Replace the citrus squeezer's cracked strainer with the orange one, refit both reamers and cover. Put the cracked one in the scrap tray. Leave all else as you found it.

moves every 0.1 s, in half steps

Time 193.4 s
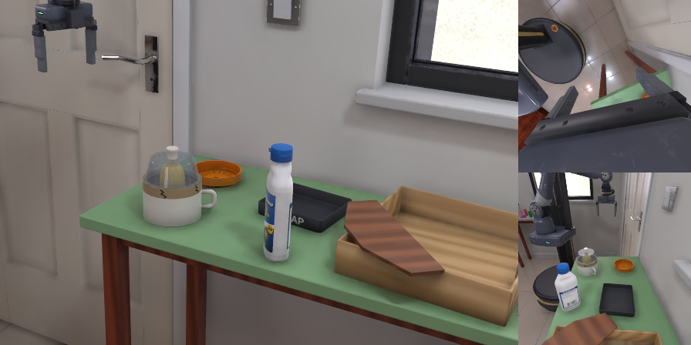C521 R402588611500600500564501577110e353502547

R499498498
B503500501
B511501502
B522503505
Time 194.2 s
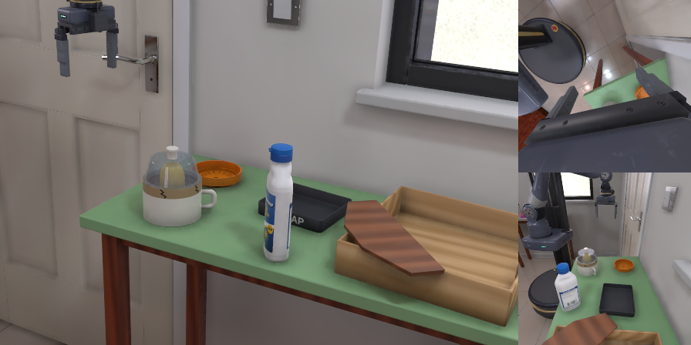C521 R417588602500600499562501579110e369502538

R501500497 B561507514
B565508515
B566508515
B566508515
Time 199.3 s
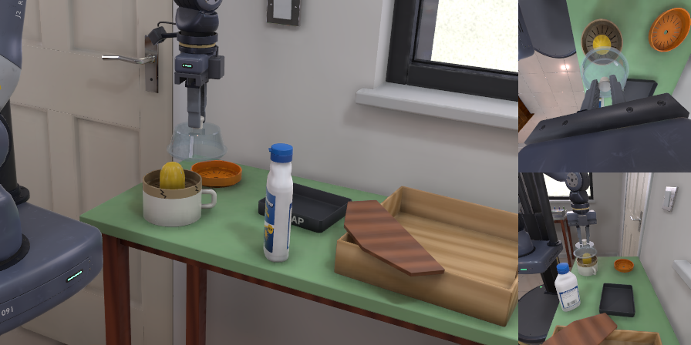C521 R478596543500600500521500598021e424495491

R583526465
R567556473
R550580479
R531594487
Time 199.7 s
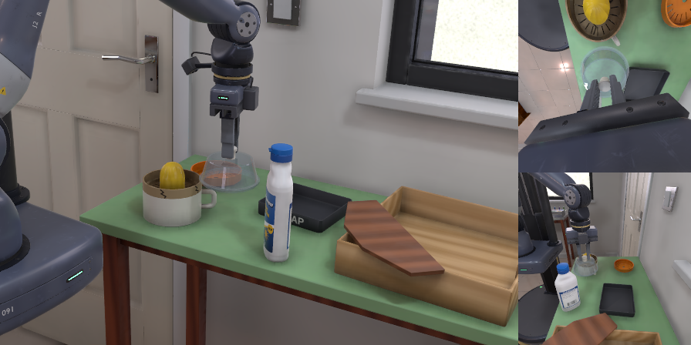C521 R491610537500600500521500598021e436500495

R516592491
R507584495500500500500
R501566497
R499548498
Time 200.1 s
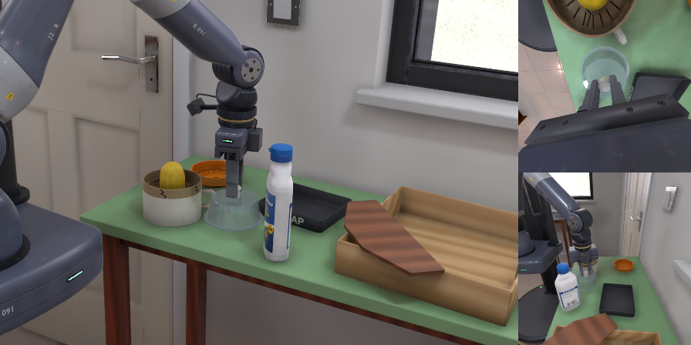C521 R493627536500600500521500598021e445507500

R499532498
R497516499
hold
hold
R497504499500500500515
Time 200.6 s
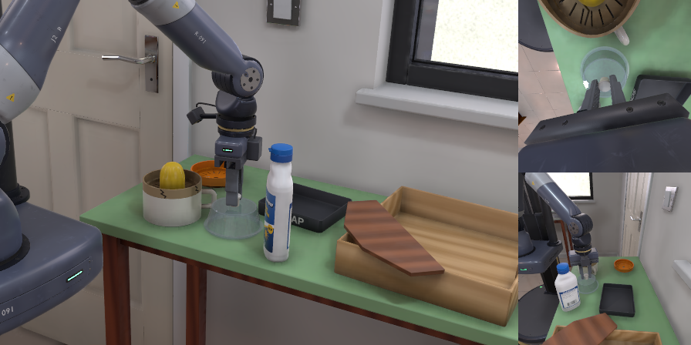C521 R493630536500600500521500598021e447509502

hold
hold
hold
hold
hold
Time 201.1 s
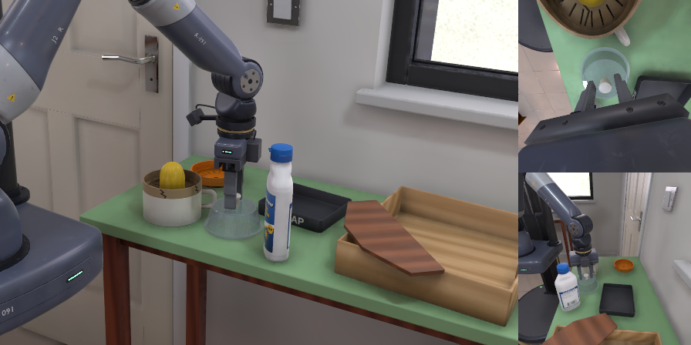C521 R493630536500600500521500598036e447509502

R500486500
R500468500
R490448502
R471430508
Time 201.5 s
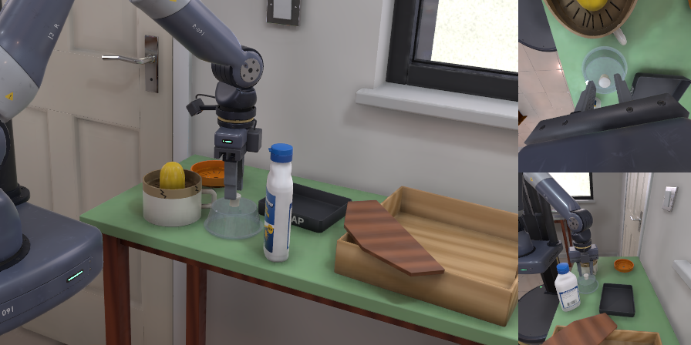C521 R492624537500600500521500598036e444506500

R447428518500500500525
R425444528
R412466533
R406480536
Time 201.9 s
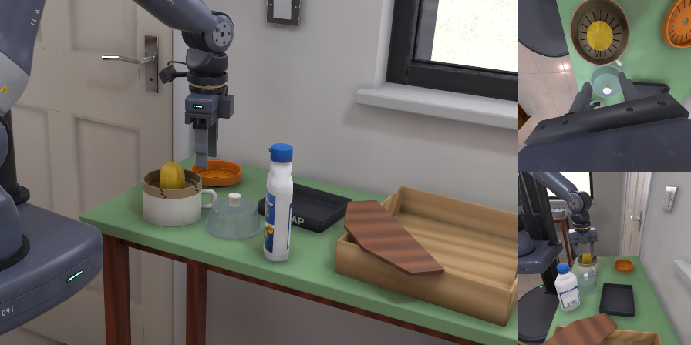C521 R478612543500600500521500598056e431499497

R418490531
R440498522
R463502511
R486500504
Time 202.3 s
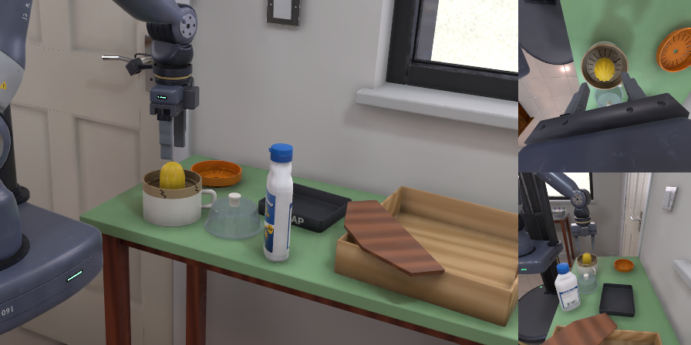C521 R464611548500600500521500598061e424497498

hold
hold
hold
R499514498
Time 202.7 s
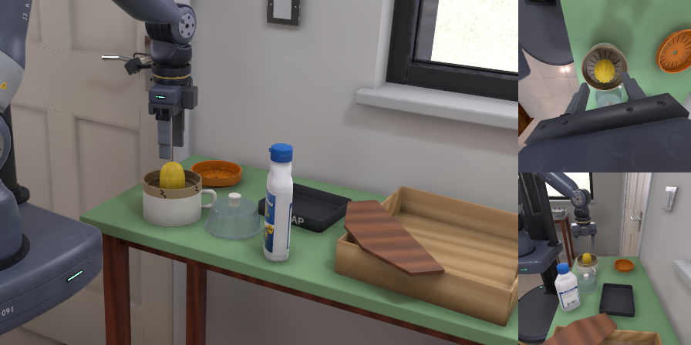C521 R464611548500600500521500598061e424497498

R499532498
R499552498
R499564498
R499558498
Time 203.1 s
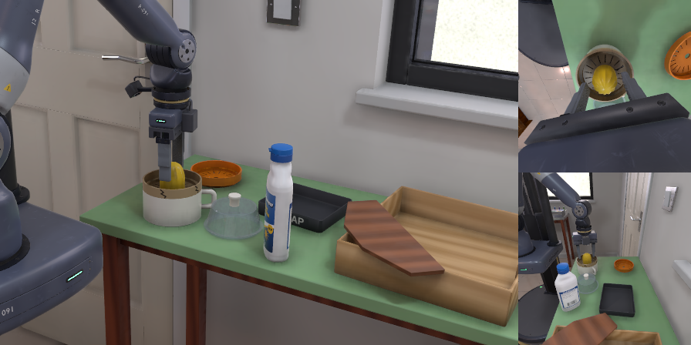C521 R464623548500600500521500598061e428500503

R499538498
R499518498
hold
hold
R499500498500500500479
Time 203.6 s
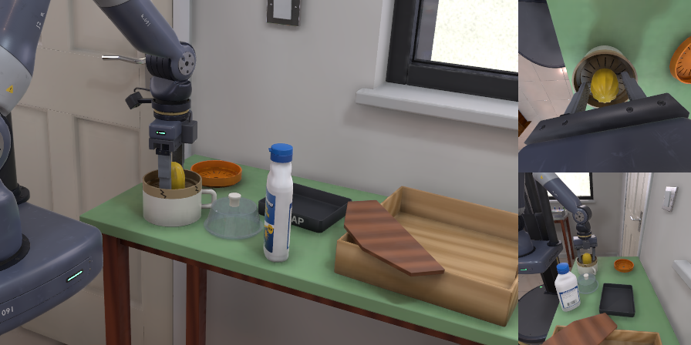C521 R464627548500600500521500598061e431503506

hold
hold
hold
hold
hold
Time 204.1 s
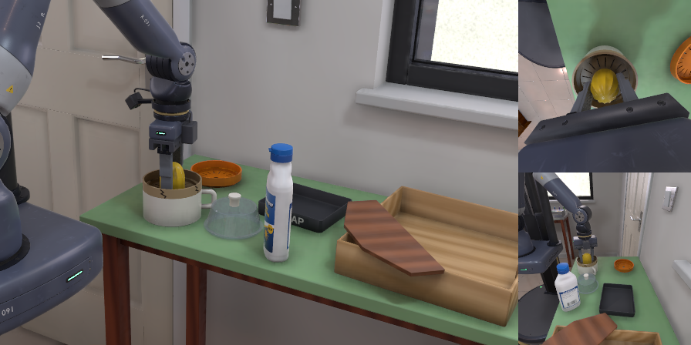C521 R464627548500600500521500598046e431503506

R499494498
R499480498
R500462500
R499436503
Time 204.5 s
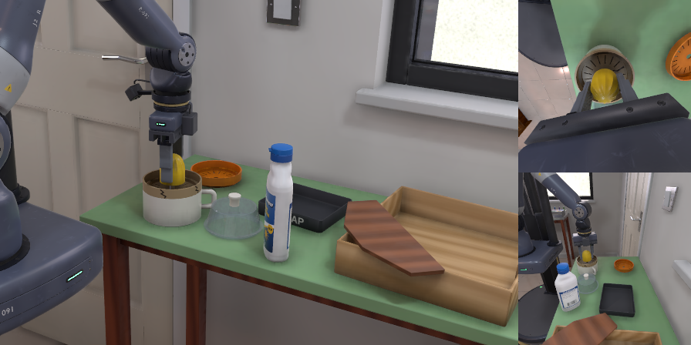C521 R464622548500600500521500598046e429501504

R495420509500498500500
R489438524500494500500
R483472542500492500500
R478506561500490500500
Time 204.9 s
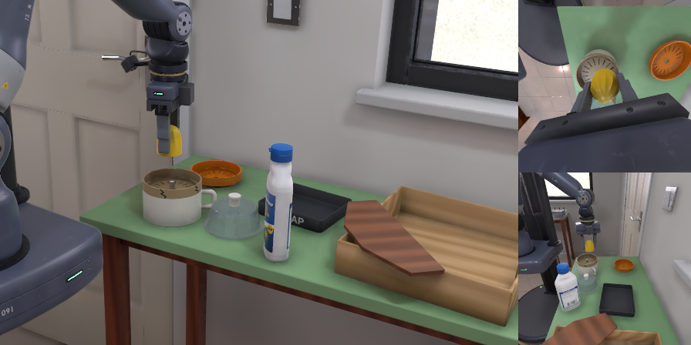C521 R461611556500600500517500599046e424498501

R474528576500486500500
R471542580501484502500
R473550575503486501500
R480566554502490499500
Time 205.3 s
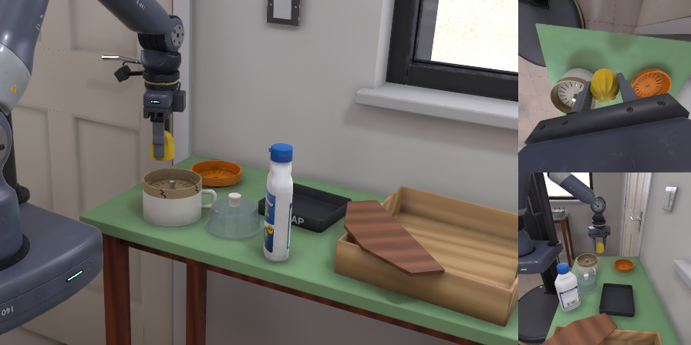C521 R456621572500600500506500600046e426505514

R486582534502494499500
R493580518
R498566505
R500548500
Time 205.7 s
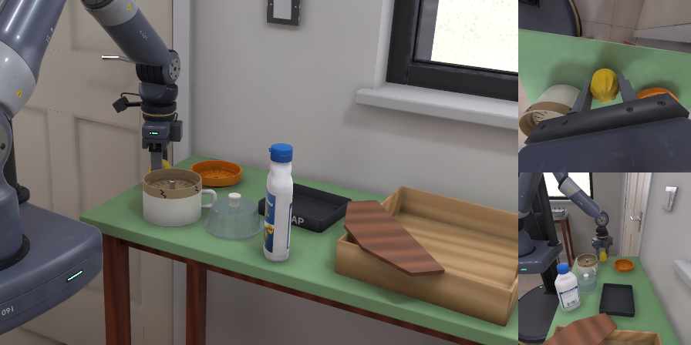C521 R454638576500600500504500600046e429514525

R501532497500498500500
R499516498
hold
hold
R499502498500500500515
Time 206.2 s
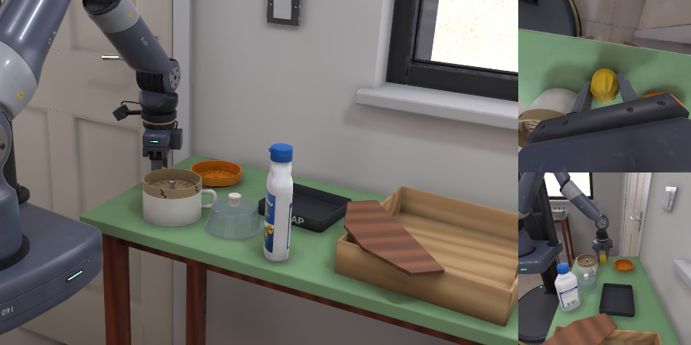C521 R454641576500600500503500600046e430517527

hold
hold
hold
R501490497
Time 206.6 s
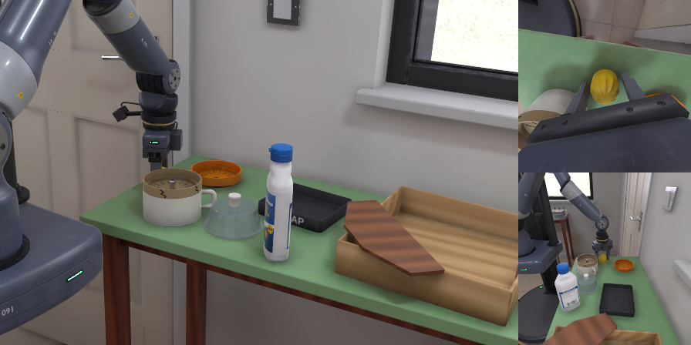C521 R454641576500600500503500600061e430517527

R501476497
R499454498
R501430497
R506418489
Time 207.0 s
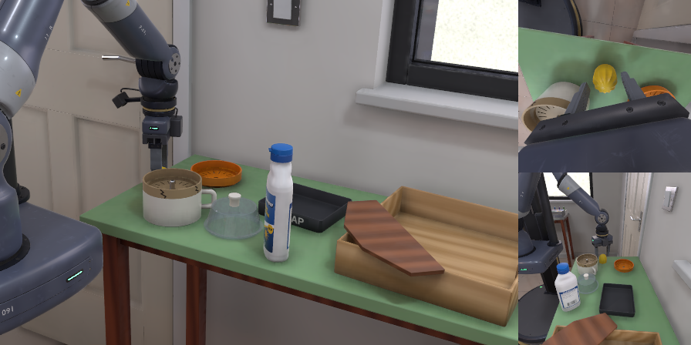C521 R455631576500600500503500600061e428512523

R515420474
R528434458500500500460
R539456444500500500460
R539476444500500500462
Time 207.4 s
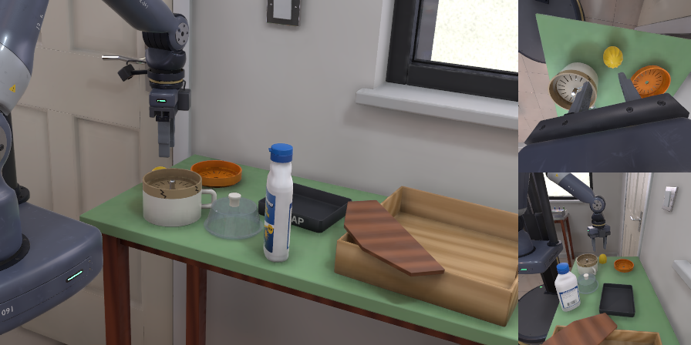C521 R460617568500600500503500600047e427504512

R528492458
R516500476
hold
hold
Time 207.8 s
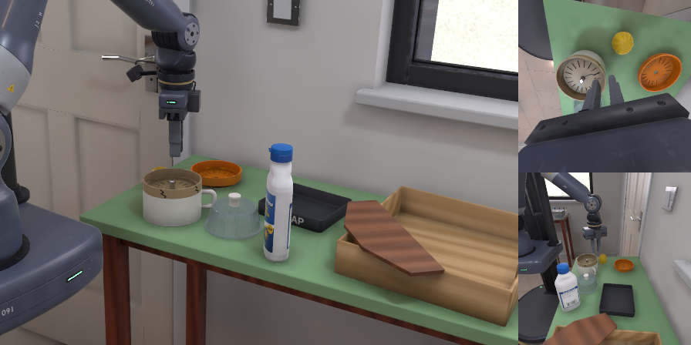C521 R464617562500600500503500600018e428503508

hold
hold
R499498498
R498498496
hold
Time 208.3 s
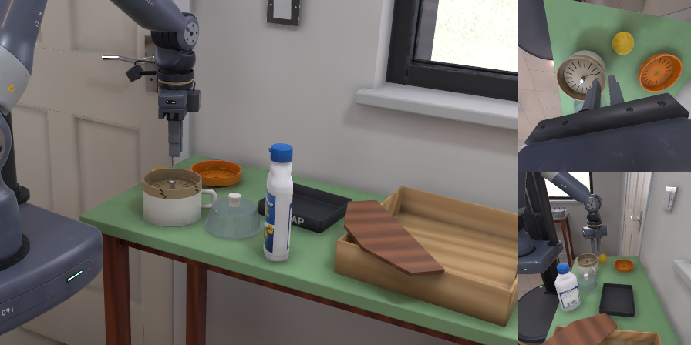C521 R464617562500600500503500600018e428503508

hold
hold
R499518498
R499538498
R499546498
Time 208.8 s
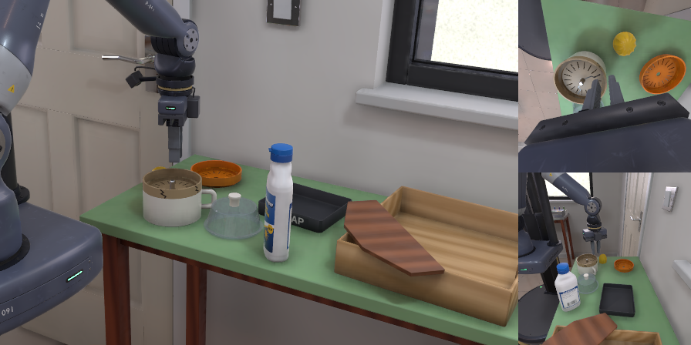C521 R464621562500600500503500600018e429504510

R501542497
R501526497
R499508498
hold
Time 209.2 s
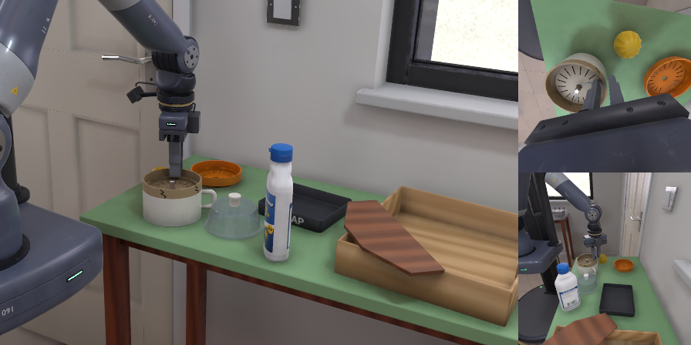C521 R464627561500600500503500600018e431507513

R499498498500500500482
hold
hold
hold
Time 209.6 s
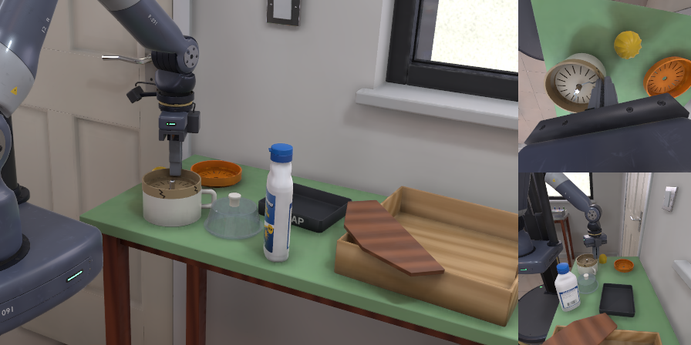C521 R464627561500600500503500600003e431507513

R499494498
R499478498
R502458499
R516438502500498500500
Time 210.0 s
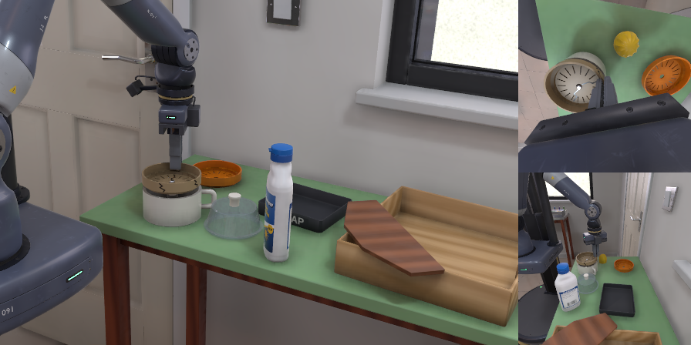C521 R464622561500600500503500600003e430505511

R535426505500494500500
R564440507500490500500
R589464510500486500500
R601490513500484500500
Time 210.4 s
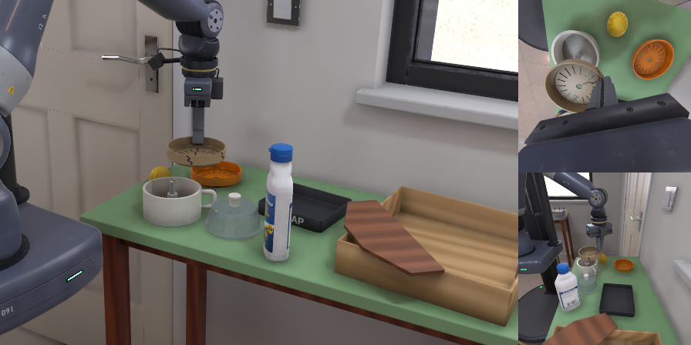C521 R478610563500600500496500600003e433505508

R603506512500482500500
R603516512499482498500
R601522513499482498500
R601528513502482499500
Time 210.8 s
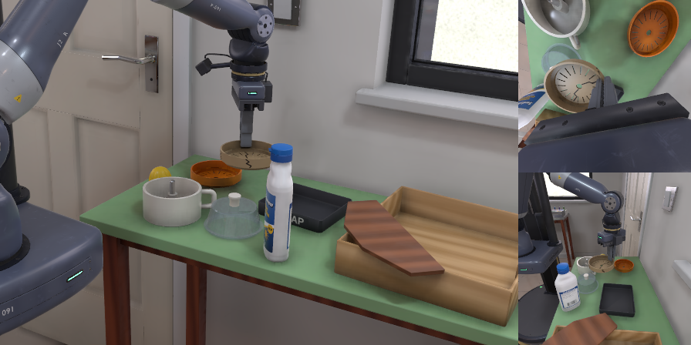C521 R500613566499600499482501598003e447515513

R599534512502484499500
R589546510501486497500
R578556510499488498500
R551554507499490498500
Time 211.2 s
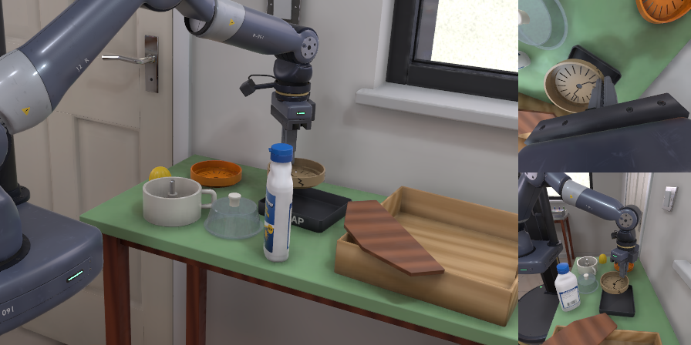C521 R520623569499600500471500596003e461532518

R523542503
R504520500
R500508500
hold
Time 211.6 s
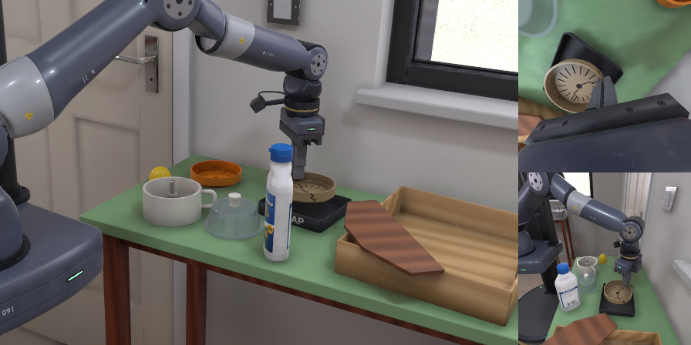C521 R524629569500600500469500595003e463537519

hold
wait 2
R499496498
R497496499
hold
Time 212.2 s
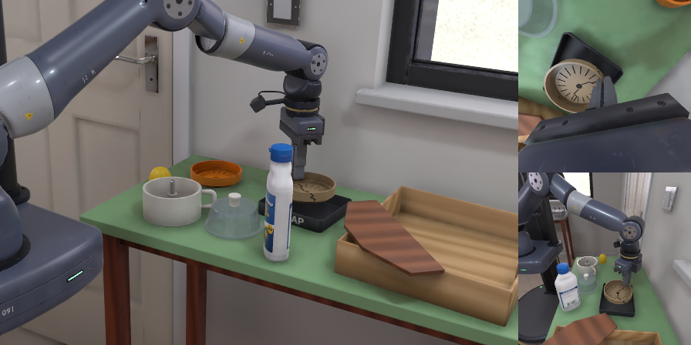C521 R523629569500600500469500595003e463537519

hold
R499498498
hold
R501504497
R502514495
R503524492
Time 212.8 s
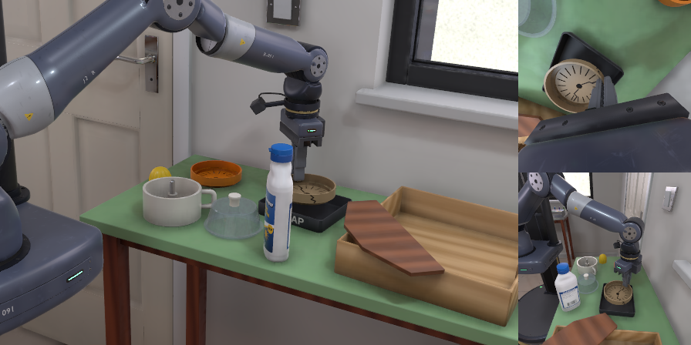C521 R524631569500600500469500595003e464538519

R500532496
R499536498
R499530498
R499518498
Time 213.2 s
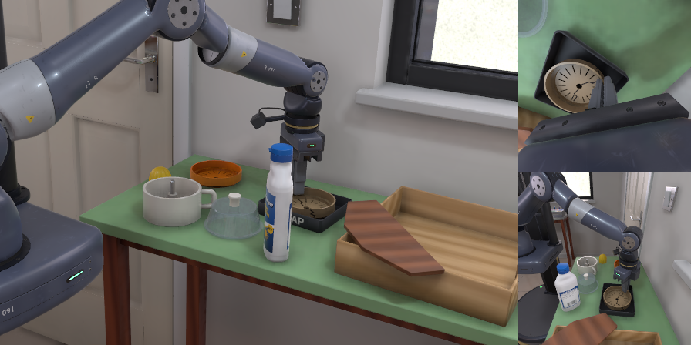C521 R524638568500600500469500595003e465541520

hold
hold
R497500499500500500510
hold
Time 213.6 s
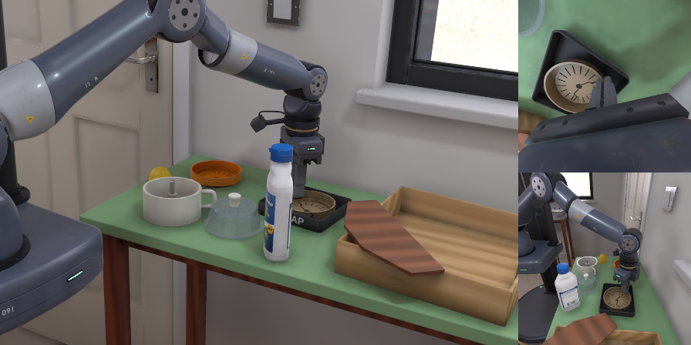C521 R524639568500600500469500595003e465541520

hold
hold
R499494498
R500478500
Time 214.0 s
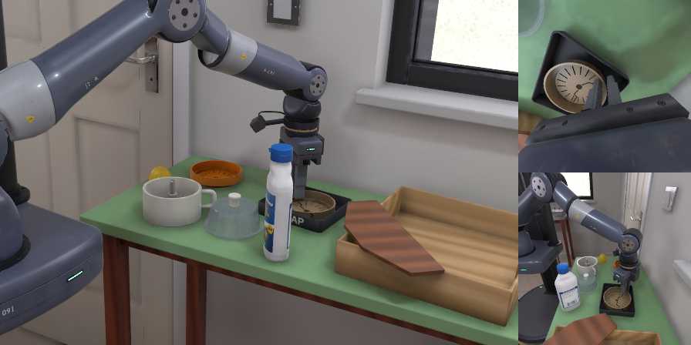C521 R524639568500600500469500595013e465541520

R493458505
R472444521
R449442539500500500505
R429456559
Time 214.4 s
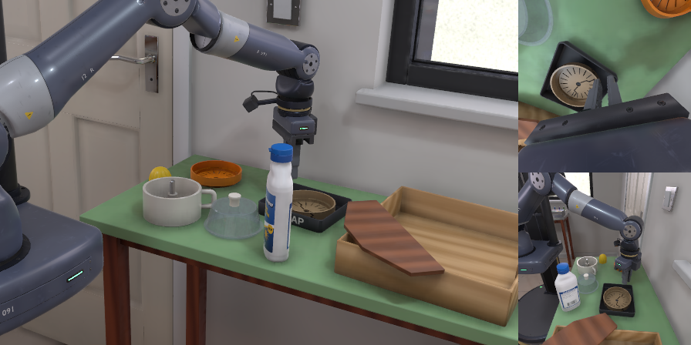C521 R519628573500600500469500595017e460535521

R418474568
R413488570
R416494569
R415498571
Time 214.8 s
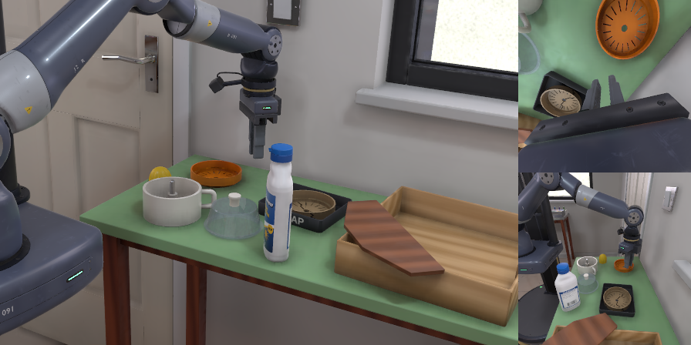C521 R501625589500600499469501595018e451533528

R415502571503500501500
R414508569
R417512566
R435516552
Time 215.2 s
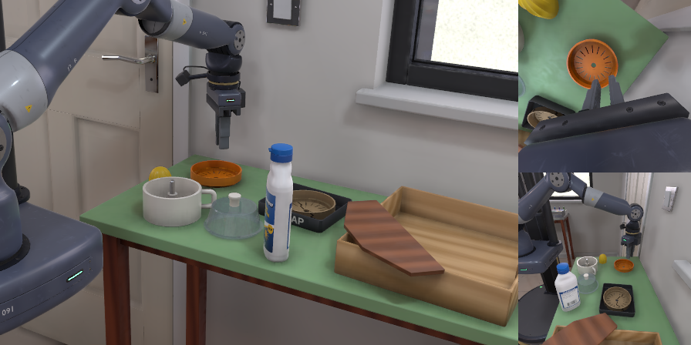C521 R482627604500600500469500595018e442535536

R460516533
R482510514
hold
hold
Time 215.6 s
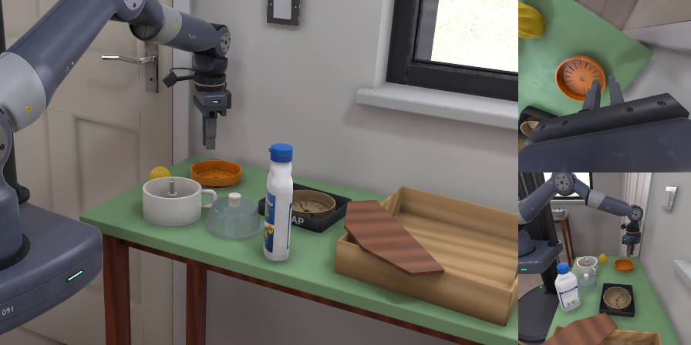C521 R477629609500600500469500595018e440538539

hold
hold
hold
R501500497
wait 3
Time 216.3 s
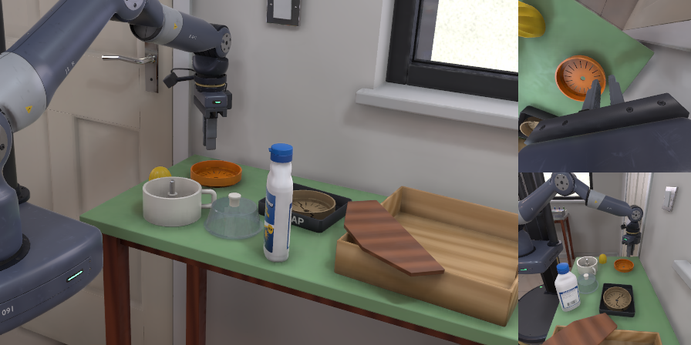C521 R477629609500600500469500595018e440538539

R501518497
R503538497
R502548495
R501542497
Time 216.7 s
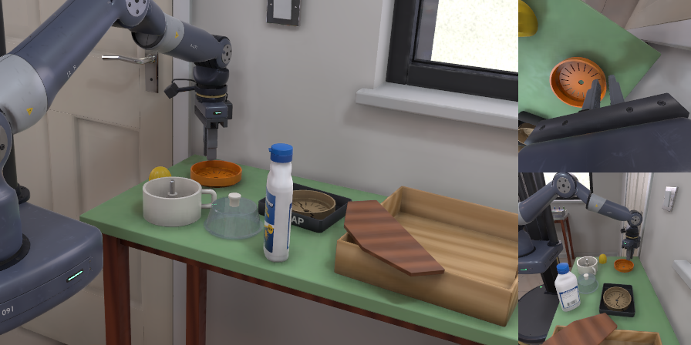C521 R478636608500600500469500595018e441541541

R501526497
hold
R499498498
R499498498500500500482
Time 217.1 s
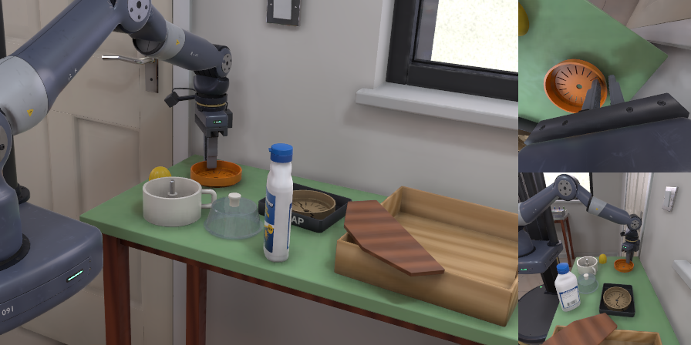C521 R478640608500600500469500595018e441543541

R499498498
hold
hold
R499496498
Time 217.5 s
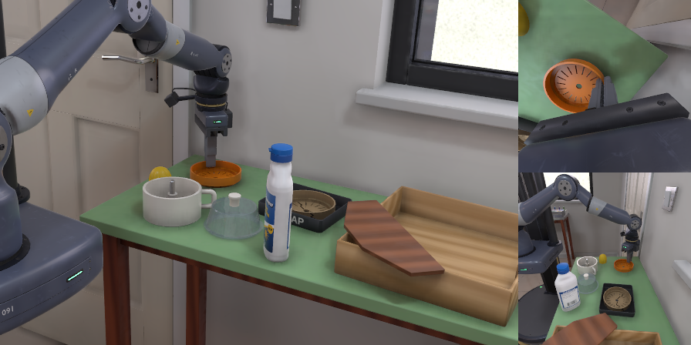C521 R478640608500600500469500595003e441543541

R498480496
R496462491
R490444472
R482434449
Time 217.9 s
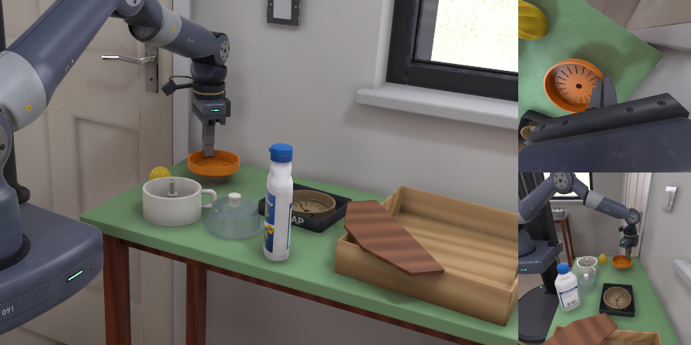C521 R476631604500600500469500595003e440536538

R475436430
R470448419
R469458411
R468464409
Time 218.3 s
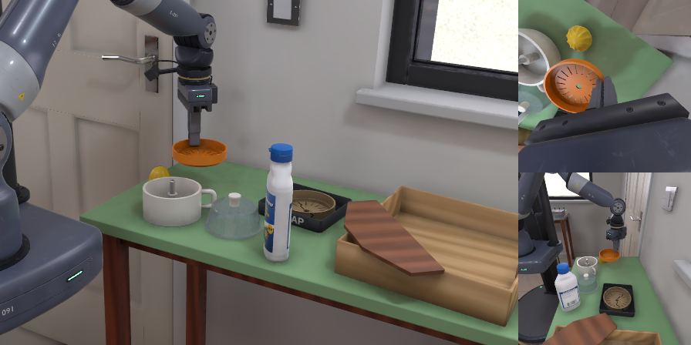C521 R470620587500600501469499595003e434518526

R468470409
R467474408
R467484408
R468494416
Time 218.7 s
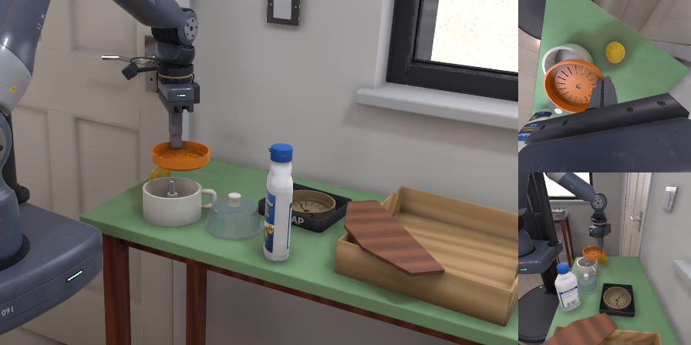C521 R462616567500600501469499595003e428505512

R478508440
R488518466
R494514485
hold
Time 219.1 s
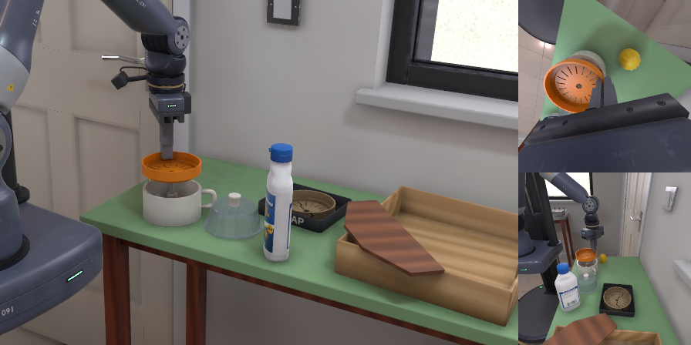C521 R460618561500600500470500595003e426502508

hold
hold
R502510499
R502522499
R501528497
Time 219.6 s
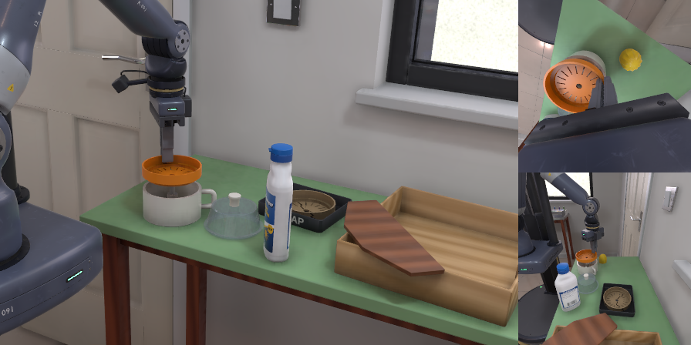C521 R460621561500600500469500595003e427503509

R499528498
R499526498
R499522498
R499514498
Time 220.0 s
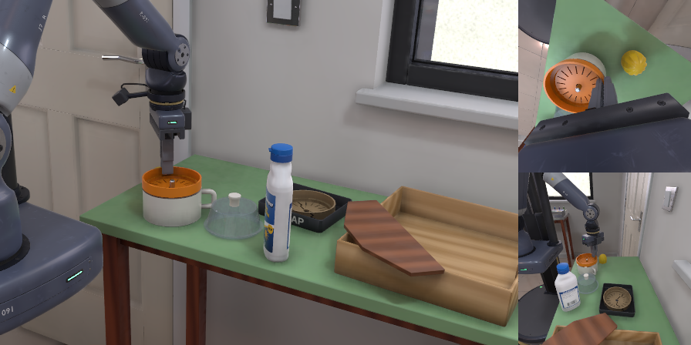C521 R460627561500600500469500595003e429505512

hold
hold
R499502498500500500510
hold
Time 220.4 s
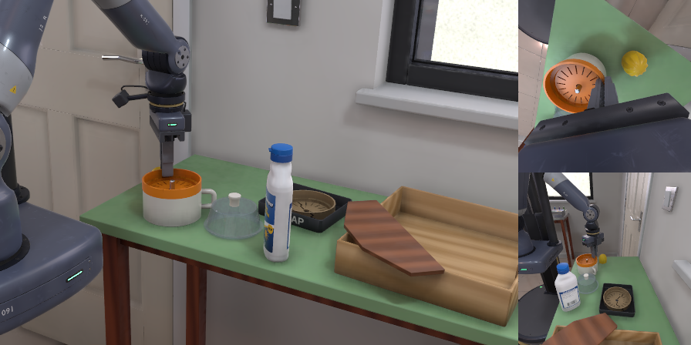C521 R460627561500600500469500595009e429505512

hold
hold
R502490499
R500476500
